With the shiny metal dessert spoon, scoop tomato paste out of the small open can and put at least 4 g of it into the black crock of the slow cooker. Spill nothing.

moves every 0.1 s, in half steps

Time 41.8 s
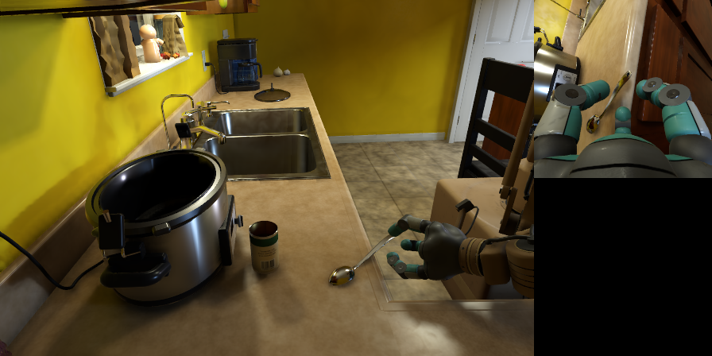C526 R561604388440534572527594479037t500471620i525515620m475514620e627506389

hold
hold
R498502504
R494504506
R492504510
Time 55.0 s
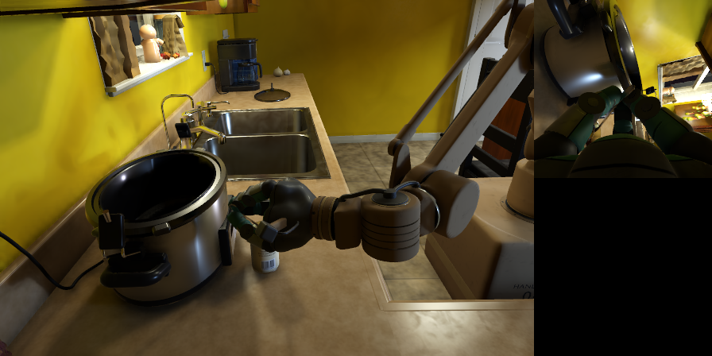C526 R487567364410511542524432570001t500487620i508505619m491505619e612513397

R492502476522500491500
R490498476524500490500
R489492474526500489500
R489488474526500489500
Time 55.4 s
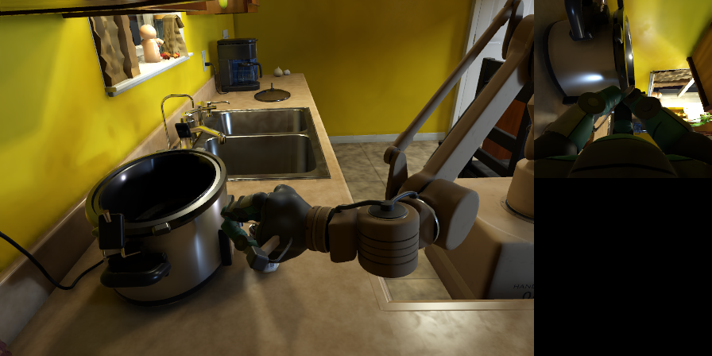C526 R484567359411511544519420557001t500487620i508505619m491505619e610517394

R489482471526500489500
R490480473524500490500
R492482479519500493500
R494484487514500496500
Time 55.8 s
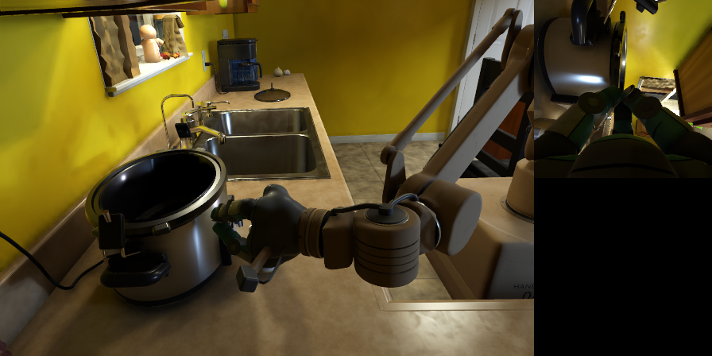C526 R482564354412510546512411543001t500487620i508505619m491505619e609520391

R497490495508500497500
hold
hold
hold
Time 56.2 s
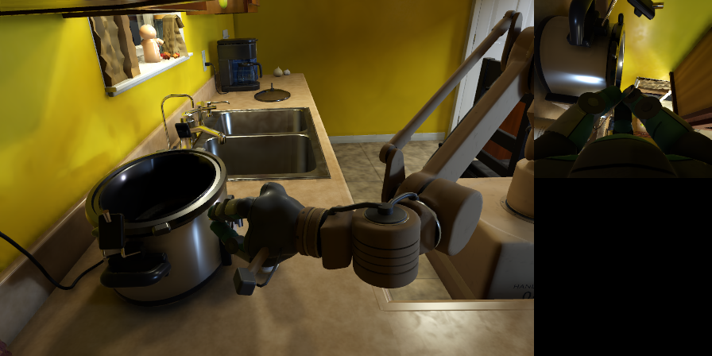C526 R482563353412510547511409540001t500487620i508505619m491505619e608521391

hold
hold
hold
hold
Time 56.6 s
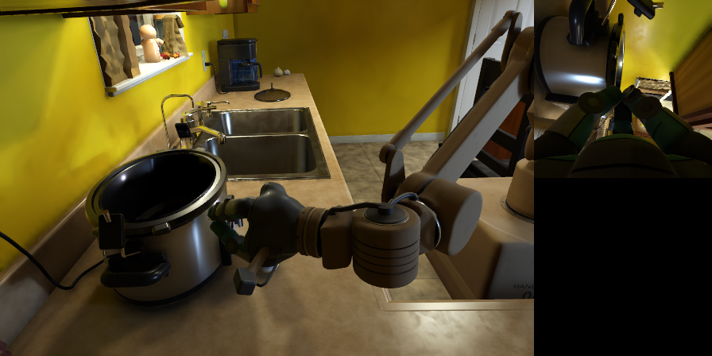C526 R482563353412510547511409540001t500487620i508505619m491505619e608521391

hold
R502490503495500503500
R505482508487500506500
R509472518476500510500
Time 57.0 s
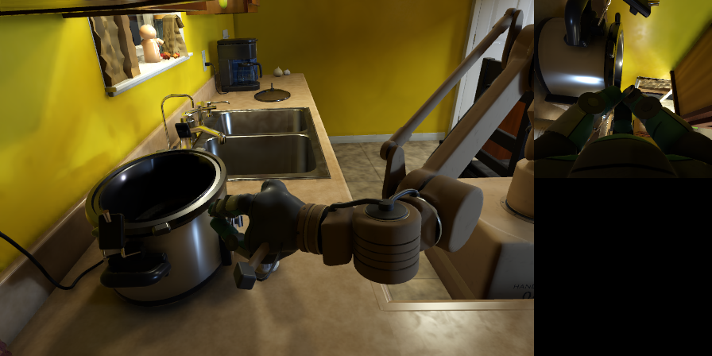C526 R482561354412510546513411544001t500487620i508505619m491505619e609519391

R510466524468500513500
R512464528465500515500
R515466531465500515500
R517468534465500515500
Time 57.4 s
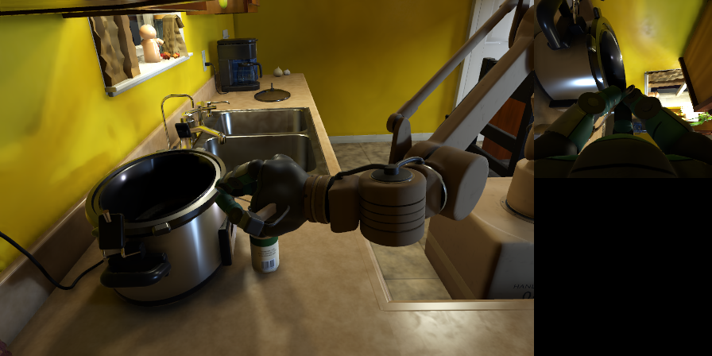C526 R485555359411511544522426563001t500487620i508505619m491505619e613512396

R516470537463500516500
R517474539464500518500
R517478539466500517500
R518486541466500514500
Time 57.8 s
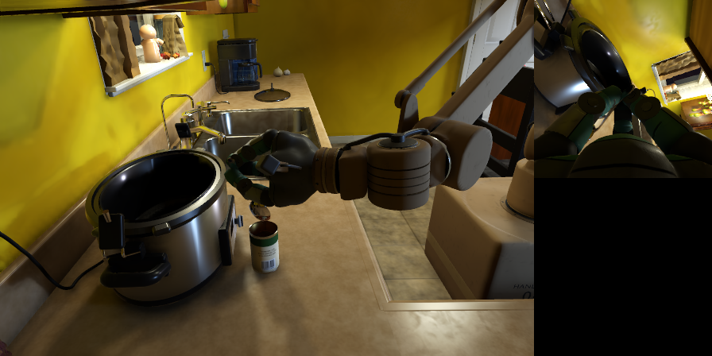C526 R488549367409511541529447580001t500487620i508505619m491505619e618504403

R517496539468500513500
R515508535472500512500
R511520529476500510500
R508530521484500508500
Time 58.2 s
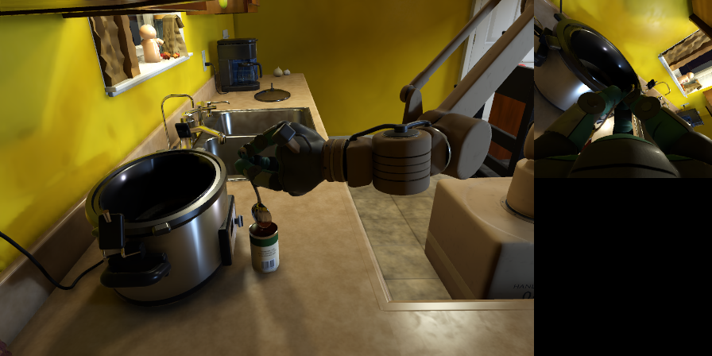C526 R491551374408511538533467589001t500487620i508505619m491505619e621500407

R506536513490500504500
R504540507494500501500
R502540503
R499538503
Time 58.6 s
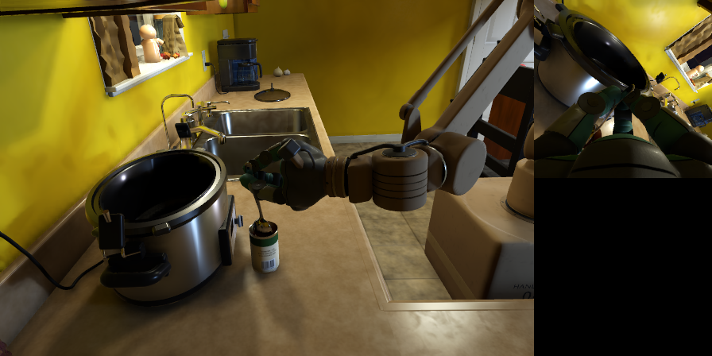C526 R492558376408511537533473590001t500487620i508505619m491505619e619502406

R498536501502500499500
R498530497505500497500
R497524492510500496500
R494518487515500493500
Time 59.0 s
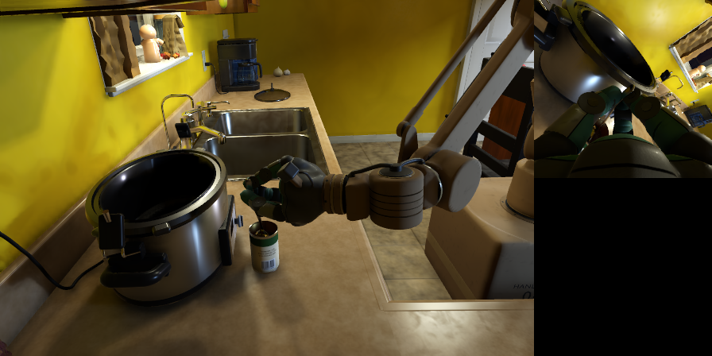C526 R491565375408511538533469589001t500487620i508505619m491505619e616505404

R492514484518500491500
R493510481521500489500
R493510481524500490500
R492508479524500490500
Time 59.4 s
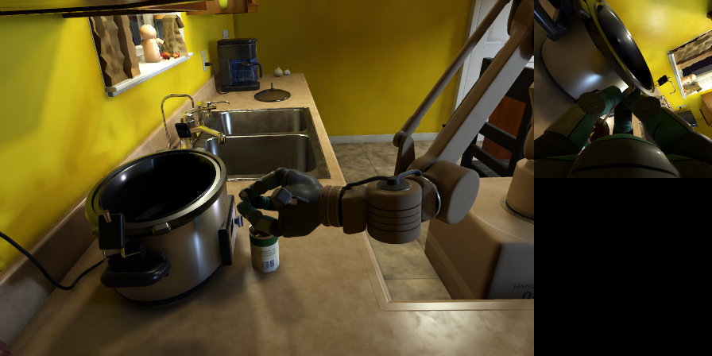C526 R490568372409512539530454584001t500487620i508505619m491505619e614508401

R491506478522500491500
R490502476524500490500
R490498476526500489500
R489496474526500489500
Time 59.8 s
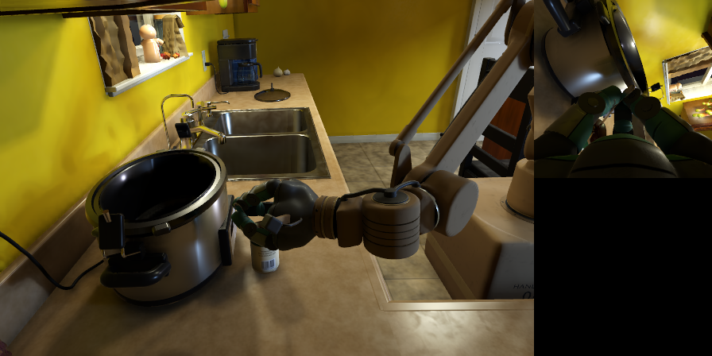C526 R488569367410512542526439574001t500487620i508505619m491505619e612512398

R489496471527500490500
R488496470529500489500
R488496470528500488500
R488494472529500487500
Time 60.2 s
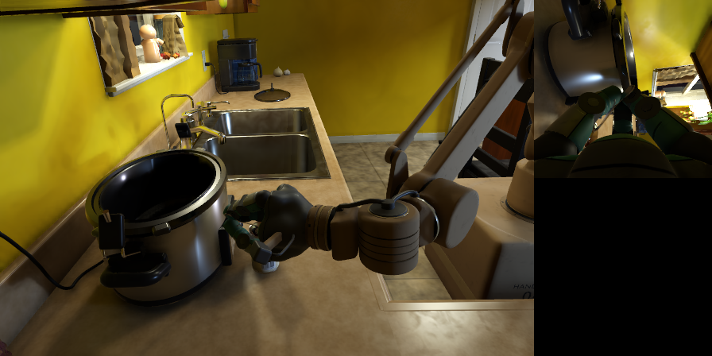C526 R485568361411511544521425563001t500487620i508505619m492505619e610516394

R488492470532500487500
R487492468532500487500
R487492468532500487500
R489490474526500489500
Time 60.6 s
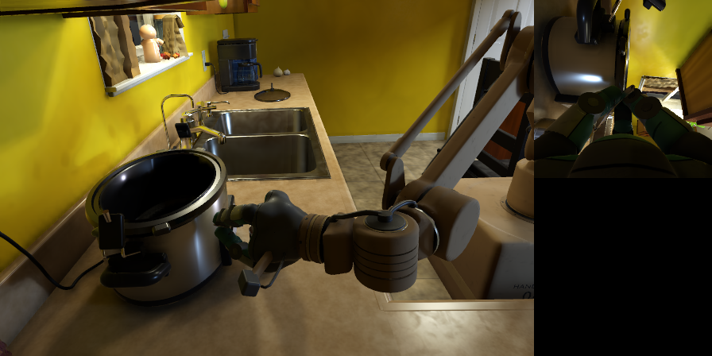C526 R482567354412510546512410542001t500487620i508505619m492505619e608521391

R492492484519500493500
R497496492511500495500
hold
hold
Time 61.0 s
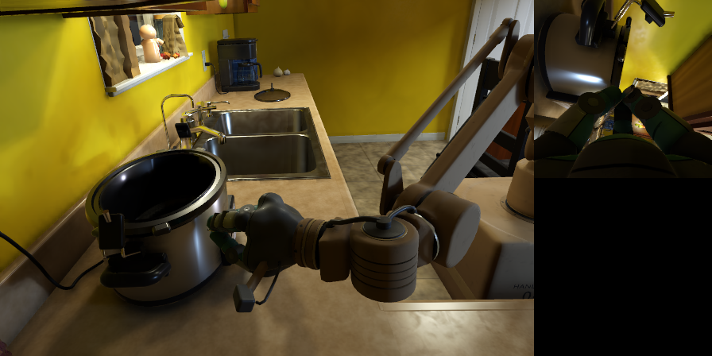C526 R481566352412509547508406534001t500487620i508505619m492505619e607524389

hold
hold
hold
hold
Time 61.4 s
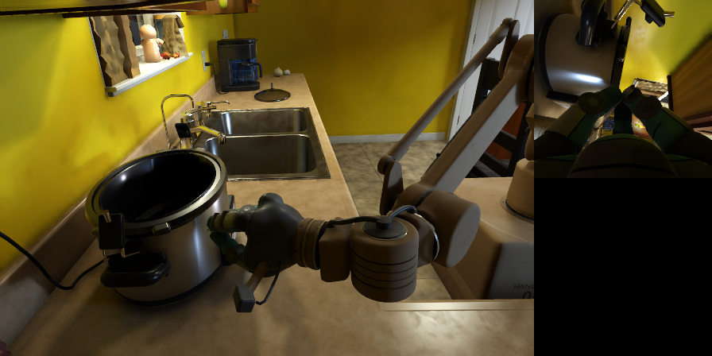C526 R481566352412509547509406534001t500487620i508505619m492505619e607524389

hold
R500484500
R500466500
R501446502
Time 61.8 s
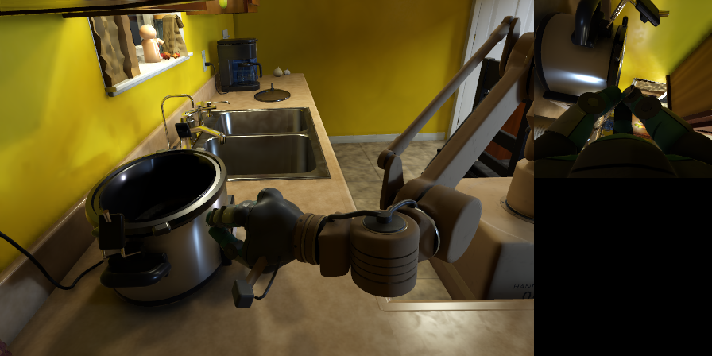C526 R481564352412509547509406534001t500487620i508505619m492505619e608522390

R501432502
R497424502499496498500
R489422502498492497500
R478434507496484493500
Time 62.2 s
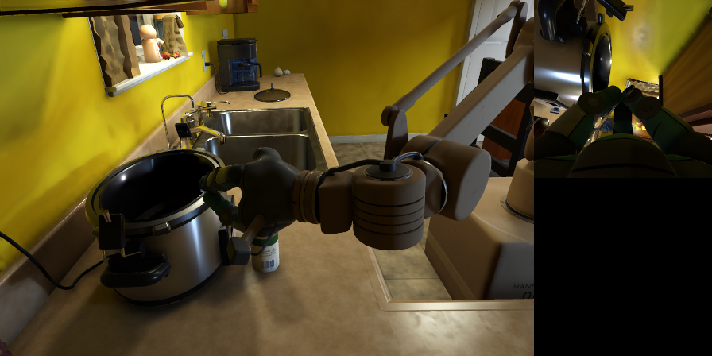C526 R480548352411511545506407535001t500487620i508505619m492505619e611517393

R468448508491478489500
R456466513488468484500
R447476517486462481500
R440480521483460480500
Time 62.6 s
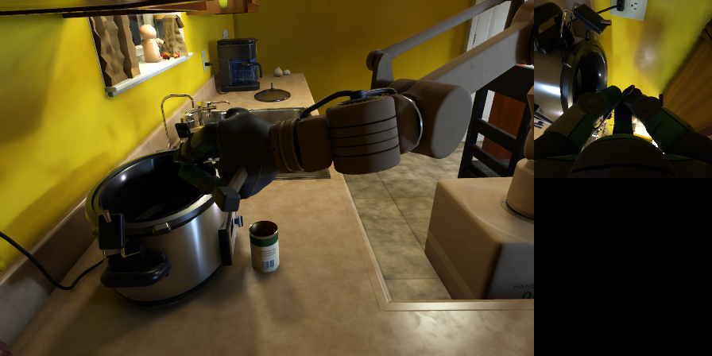C526 R472541354406523525489410542001t500487620i508505619m492505619e612511400

R438480525480460479500
R437478532474468481500
R438476541467476485500
R437474551458490489500
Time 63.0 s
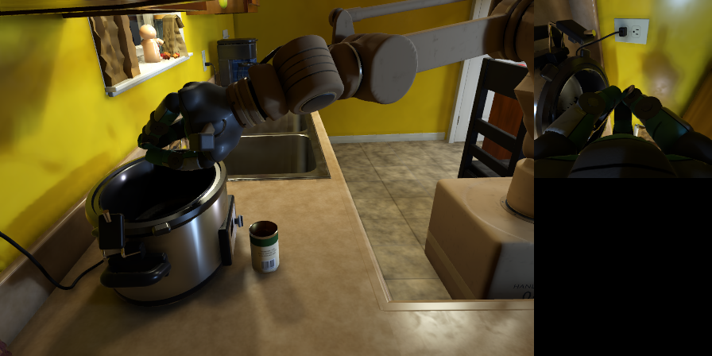C526 R459536360407538499468422553001t500487620i508505619m492505619e608510408

R438476562447502491500
R441478572441512492500
R448480579436516492500
R459484582436518492500
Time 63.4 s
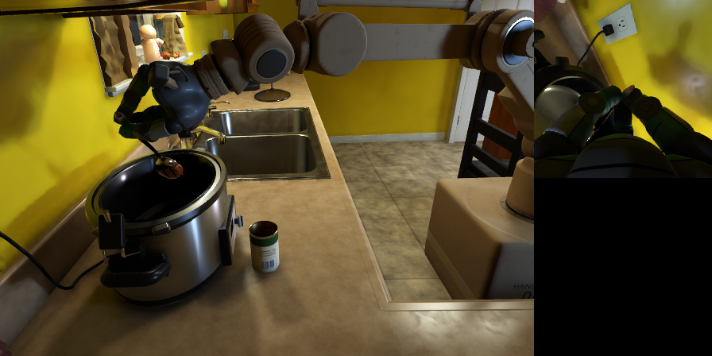C526 R447532374409540489468451581001t500487620i508505619m492505619e600515415

R468488586434520492500
R476496586434520492500
R480500585434520492500
R486504584433520490500
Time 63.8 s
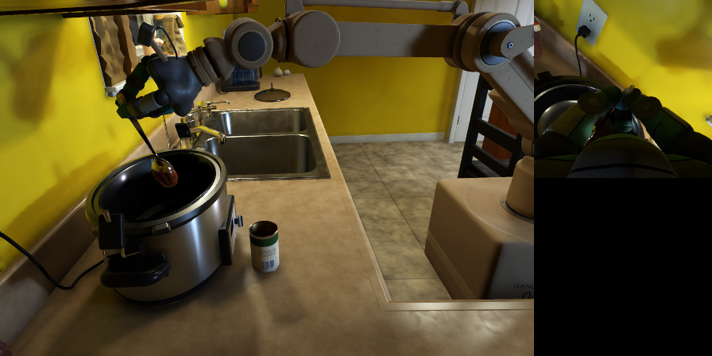C526 R442531391409539483479495598001t500487620i508505619m491505619e598516423

R491504581433520490500
R494504574434520492500
R497504568434520492500
R503502562434520492500
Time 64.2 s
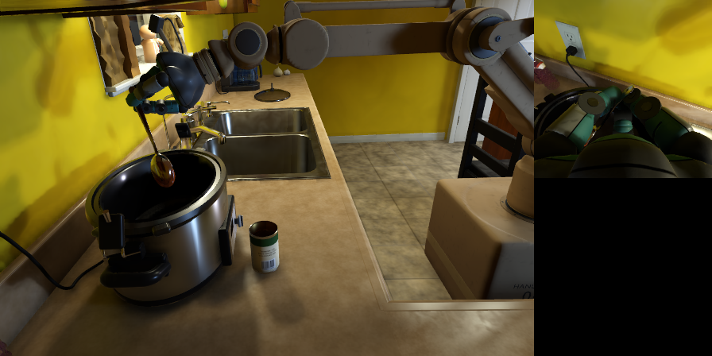C526 R440532407409535478494543590001t500487620i508505619m491505619e599513430

R507494557435518493500
R512484549434518496500
R511474545435516498500
R514468538441514499500
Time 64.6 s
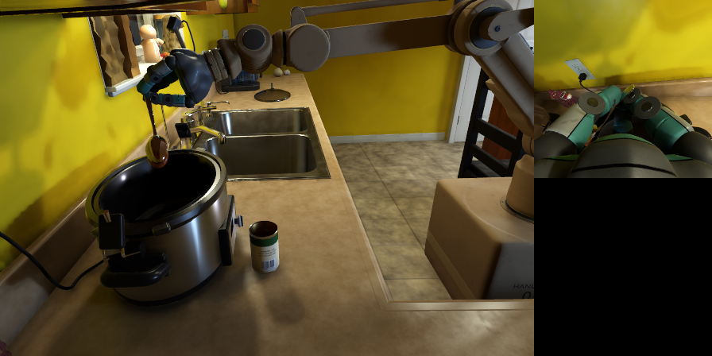C526 R442529417407526475506579561001t500487620i508505619m491505619e602509435

R513468532448512499500
R510474524461510501500
R506480517472508501500
R504490510484504501500
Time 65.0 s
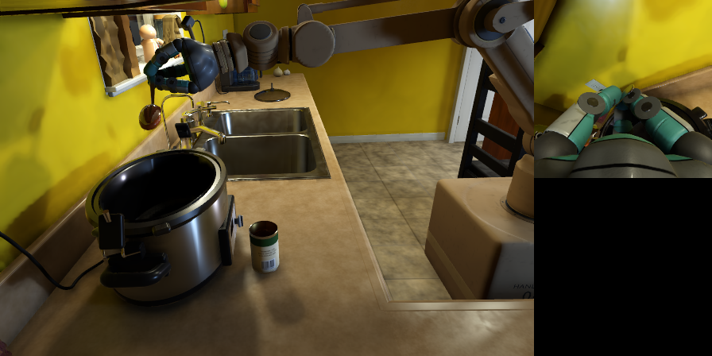C526 R444524423405518476509593535001t500487620i508505619m491505619e605506437

hold
hold
hold
hold
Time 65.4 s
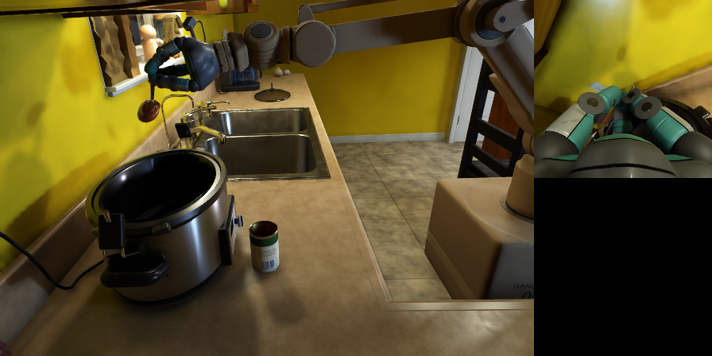C526 R444523423405518476509594532001t500487620i508505619m491505619e605506437

hold
hold
hold
hold
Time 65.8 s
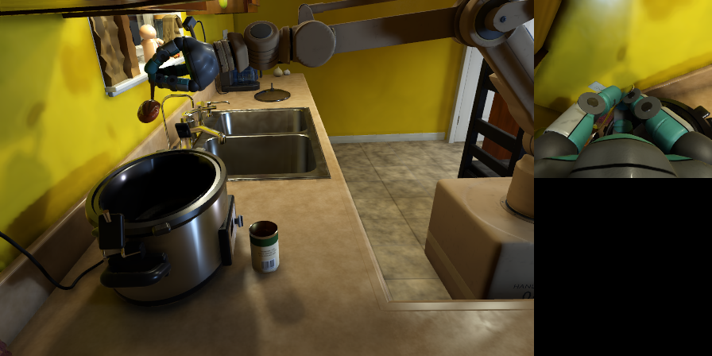C526 R444523423405518476509594532001t500487620i508505619m491505619e605506437

hold
hold
R500620500
R500716500
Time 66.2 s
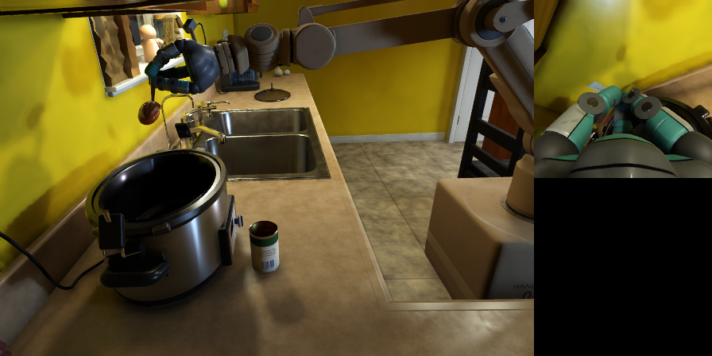C526 R445531423405517476509594532001t500487620i508505619m492505619e604507437

R497590499
R500366500
R513310502
R508400502
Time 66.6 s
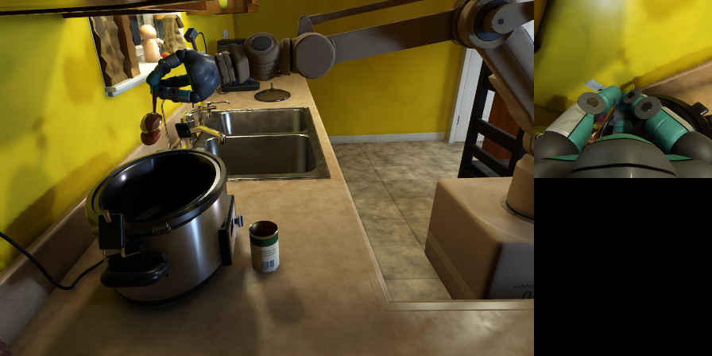C526 R445525423405518476509594532001t500487620i508505619m491505619e605507437

hold
hold
R504496500
hold
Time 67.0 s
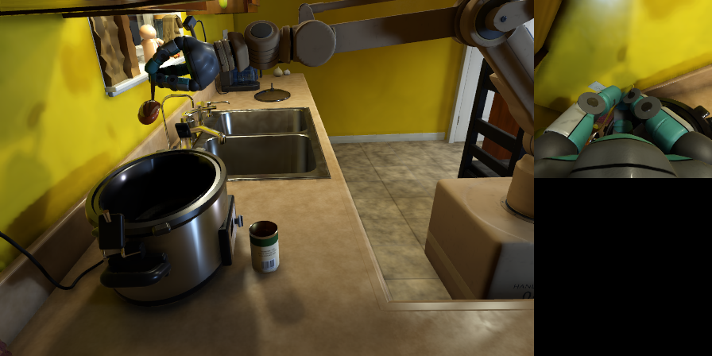C526 R445523423405518476509594532001t500487620i508505619m491505619e605506437

hold
R500498500
hold
hold
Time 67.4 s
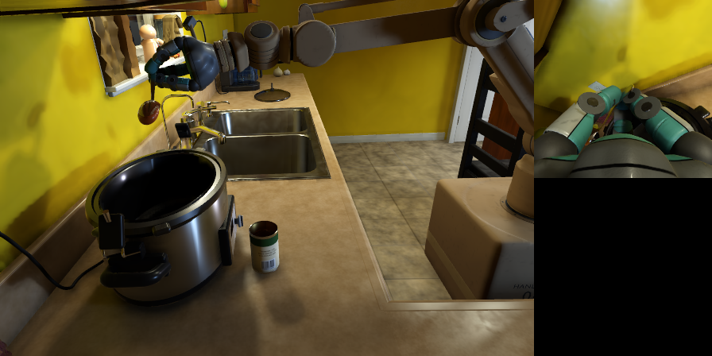C526 R445523423405518476509594532001t500487620i508505619m491505619e605506437

hold
hold
hold
hold
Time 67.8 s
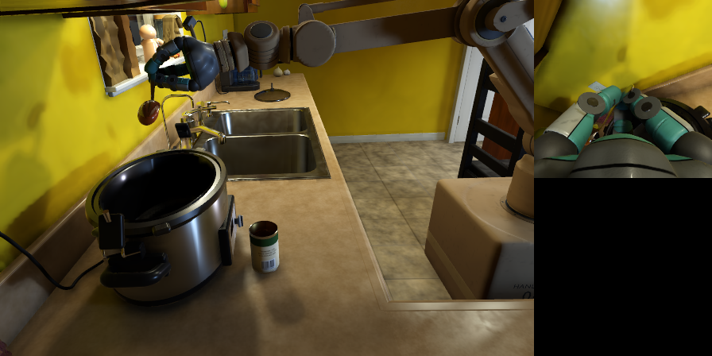C526 R445523423405518476509594532001t500487620i508505619m491505619e605506437

hold
hold
hold
R476500491
